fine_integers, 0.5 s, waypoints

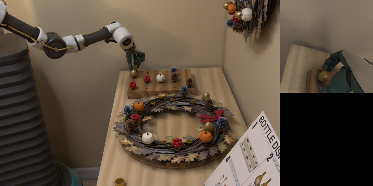R 634 -86 31, 0 0 -100, 77 64 0, 34, tips 15 22 125, 24 71 125, 7 72 125, -10 40 66, -22 39 60. Base. Camera 90 -1549 721, 32 82 -47, 92 -39 -6
63405,-8576,3117,-13281,-28458,-42,3431,1498,2224,12464,2351,7149,12517,650,7161,12494,-983,4036,6636,-2167,3921,6003,0,0,0

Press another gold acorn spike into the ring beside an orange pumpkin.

63441,-8590,3140,-13289,-28460,-51,2062,1581,2615,12416,2373,6418,12451,557,6441,12537,-984,4037,6648,-2149,3924,6012,-10,6,-2
